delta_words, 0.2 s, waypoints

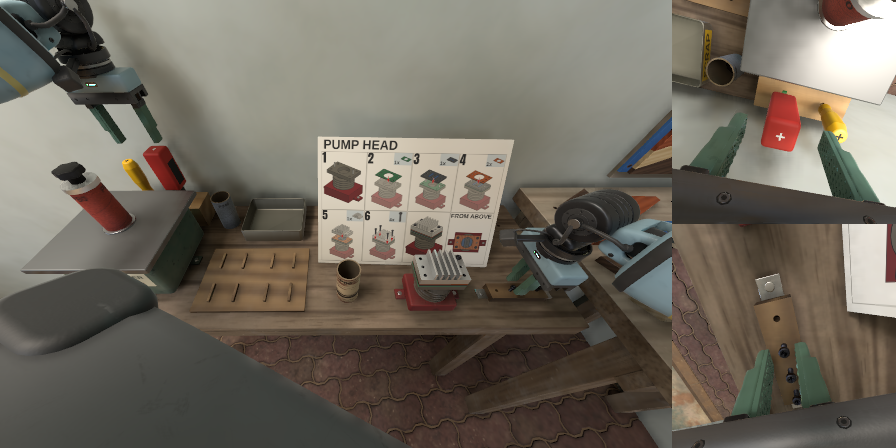R 392 467 259, 0 100 1, 0 -1 100, 22. L -422 246 484, 0 100 1, -100 0 -2, 68. Base. Head 24 47. Camera 1297, 0 73 68, 100 0 0

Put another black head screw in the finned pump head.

R down 10 L right 0
